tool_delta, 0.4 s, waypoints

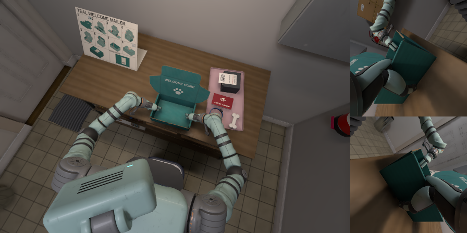R 113 981 326, -6 95 32, -95 -15 26, 14, tips 14 24 104, 18 50 103, 4 51 101. L -112 981 387, 20 95 25, -96 13 25, 13, tips 12 -27 103, 17 -52 104, 5 -52 104. Base. Camera 1797, 1 95 32, 100 -1 0

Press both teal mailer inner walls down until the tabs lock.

R500499503499498499506t500497500i500504501m500504502 L499503505502498501499t503498499i500498500m500499500 B500500500
